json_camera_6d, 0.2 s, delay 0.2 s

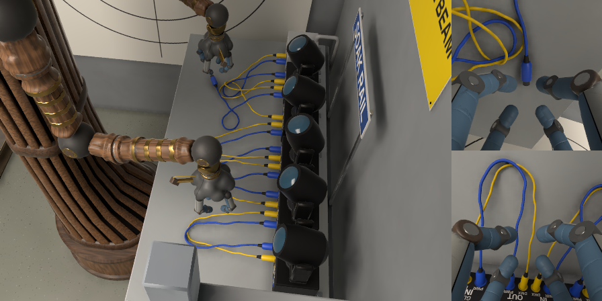R -30 160 1386, 7 56 82, 66 -64 38, 43, tips 0 -31 179, 32 0 179, 1 31 179, -31 0 179. L -45 -344 1786, -5 45 89, -47 77 -42, 43, tips 0 31 179, 31 0 179, 0 -31 179, -32 0 179. Base. Camera 1391, 2 -57 -82
{"right": {"position": [-0.030, 0.160, 1.386], "rotation": [-0.744, -0.520, 0.419, 0.665, -0.642, 0.383], "gripper": 0.043, "thumb": [0.000, -0.031, 0.179], "index": [0.032, 0.000, 0.179], "middle": [0.001, 0.031, 0.179], "ring": [-0.031, 0.000, 0.179]}, "left": {"position": [-0.045, -0.344, 1.786], "rotation": [0.879, 0.443, -0.175, -0.473, 0.773, -0.422], "gripper": 0.043, "thumb": [0.000, 0.031, 0.179], "index": [0.031, 0.000, 0.179], "middle": [0.000, -0.031, 0.179], "ring": [-0.032, 0.000, 0.179]}, "base": [0.000, 0.000, 0.000]}

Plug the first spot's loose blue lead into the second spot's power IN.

{"right": {"position": [-0.030, 0.160, 1.386], "rotation": [-0.744, -0.521, 0.419, 0.665, -0.642, 0.382], "gripper": 0.043, "thumb": [0.000, -0.031, 0.178], "index": [0.032, 0.000, 0.178], "middle": [0.000, 0.031, 0.179], "ring": [-0.031, 0.000, 0.179]}, "left": {"position": [-0.045, -0.313, 1.825], "rotation": [0.882, 0.409, -0.234, -0.470, 0.735, -0.488], "gripper": 0.043, "thumb": [0.000, 0.031, 0.179], "index": [0.031, 0.000, 0.179], "middle": [0.000, -0.031, 0.179], "ring": [-0.032, 0.000, 0.179]}, "base": [0.000, 0.000, 0.000]}
